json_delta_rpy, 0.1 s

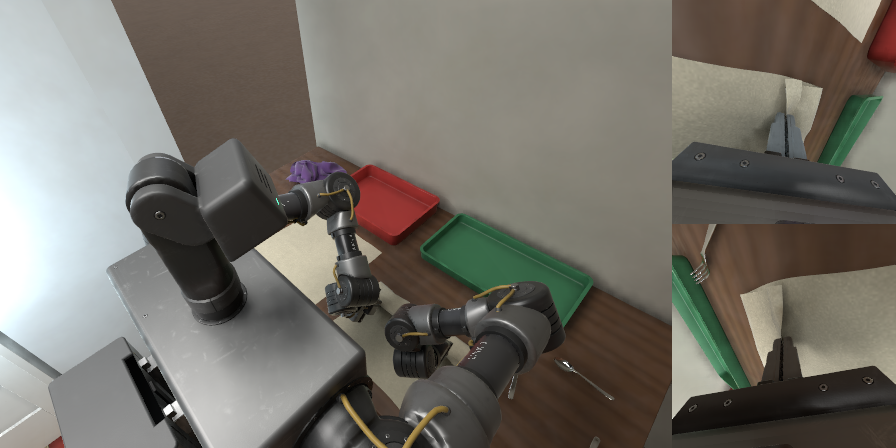R 452 -117 844, 63 1 -78, -78 -1 -63, 2. L 450 114 844, 63 1 -78, 78 0 63, 2. Base. Camera 8 -310 1755, 45 58 -68, 73 -67 -9

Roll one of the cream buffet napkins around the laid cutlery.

{"right": {"grip": 0.00}, "left": {"position": {"x": -0.6, "y": 0.0, "z": -0.1}, "grip": 0.00}}
